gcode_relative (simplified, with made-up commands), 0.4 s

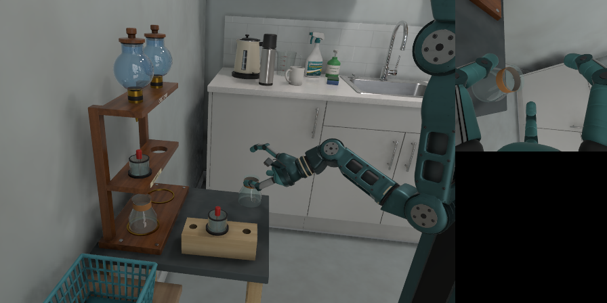R 402 -254 133, 67 -67 -33, -49 -73 48, 103, tips 0 -60 153, 52 30 153, -52 30 152. Camera 493 678 588, 0 -92 -40, -100 -3 5

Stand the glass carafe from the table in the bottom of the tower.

G91 G1 X9.9 Y-9.2 Z-56.0 A0.2 B-0.1 C-0.3 S103.7
